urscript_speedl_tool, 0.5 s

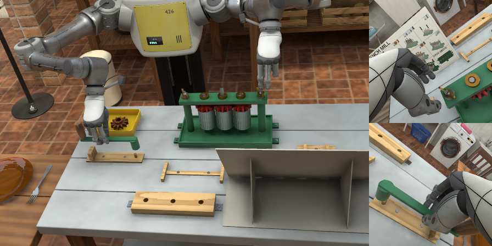R -397 910 1083, 0 100 0, -15 0 -99, 12, tips 16 36 133, 26 65 135, 6 65 135, -11 45 61. L 147 775 1123, 0 100 0, 16 0 99, 46, tips 14 -20 134, 26 -82 136, 7 -82 135, -11 -43 72. Camera 1006, -9 63 77, 99 14 0

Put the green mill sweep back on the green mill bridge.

speedl(in_tool([0.108, -0.047, -0.184, 0.00, 0.00, 0.02]), a=5) # right
rq_move(255) # right
set_thumb([0.000, 0.000, 0.000]) # right
set_index([0.000, 0.000, 0.000]) # right
set_middle([0.000, 0.000, 0.000]) # right
set_ring([0.000, 0.001, -0.002]) # right
speedl(in_tool([0.000, 0.000, 0.000, 0.00, 0.00, 0.00]), a=5) # left
rq_move(143) # left
set_thumb([0.000, 0.000, 0.000]) # left
set_index([0.000, 0.000, 0.000]) # left
set_middle([0.000, 0.000, 0.000]) # left
set_ring([0.000, 0.000, 0.000]) # left
